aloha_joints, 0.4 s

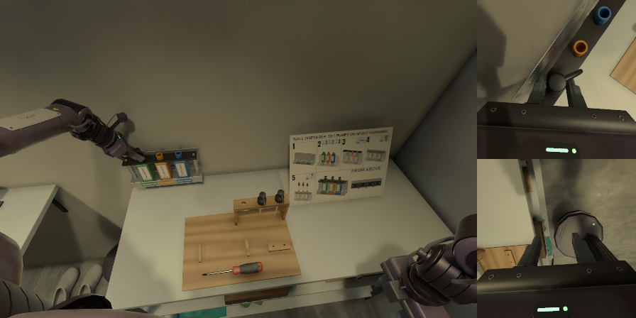R joints 94 72 -114 131 -74 -15 35, 326 -277 231, 2 -4 -100, -92 -38 0, 50. L joints 88 65 -120 54 -39 35 -122, 573 542 219, 38 -28 -88, -59 -80 0, 31. Torso joints 919. Base. Head 16 47. Camera 133 23 810, 65 19 -73, 28 -96 0
[1.543, 1.129, -2.090, 0.935, -0.676, 0.609, -2.130, 0.28, 1.633, 1.254, -1.996, 2.283, -1.297, -0.264, 0.606, 0.46, 0.919, 0.000, 0.000, 0.000, 0.280, 0.820]

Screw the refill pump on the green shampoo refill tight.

[1.540, 1.116, -2.098, 0.915, -0.677, 0.631, -2.147, 0.42, 1.633, 1.255, -1.996, 2.284, -1.297, -0.264, 0.606, 0.46, 0.919, 0.000, 0.000, 0.000, 0.280, 0.820]
